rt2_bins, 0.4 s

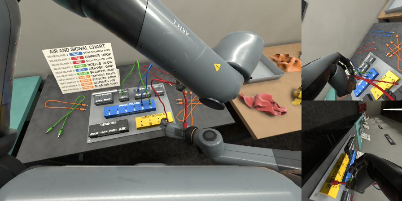R 340 -96 142, 69 6 -72, -4 100 4, 24, tips 17 26 124, 25 67 125, 6 67 125, -14 68 121. L 402 -92 385, -4 34 -94, -99 -12 0, 0, tips 17 -36 108, 24 -52 109, 6 -45 64, -14 -43 56. Base. Head 0 57. Camera 120 0 715, 54 0 -84, 0 -100 0

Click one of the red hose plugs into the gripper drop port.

0 128 128 128 128 128 128 191 128 128 128 128 128 128 128 128 128 128 128 128 128 128 128 128 128 128 255 128 128 128 128 128 128 128 128 128 128 128 128 128 128 128 128 128
